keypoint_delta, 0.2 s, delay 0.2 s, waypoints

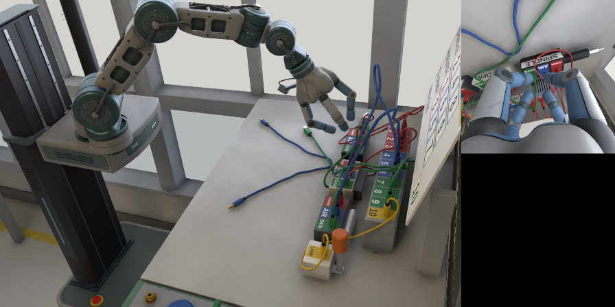R 195 664 1000, 50 85 -16, 86 -48 18, 34, tips 0 -27 157, 26 0 158, 0 26 158, -27 0 158. Base. Camera 1634, -7 59 81, 99 12 0

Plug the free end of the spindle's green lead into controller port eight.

R498492527456515528472525498t500500500i500500500m500499500r500500500 B500500500
